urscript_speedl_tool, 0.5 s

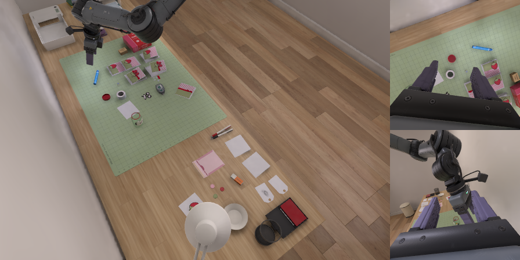R -486 625 1029, 38 0 -92, -92 0 -38, 66. L -490 768 916, -35 94 -1, -3 0 100, 68. Base. Camera 1066, 1 84 55, 100 -1 0

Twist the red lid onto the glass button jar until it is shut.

speedl(in_tool([-0.096, 0.000, -0.001, 0.00, 0.00, 0.00]), a=5) # right
rq_move(76) # right
speedl(in_tool([-0.033, 0.000, 0.089, 0.00, 0.00, 0.00]), a=5) # left
rq_move(70) # left
set_base([0.000, 0.000, 0.000])
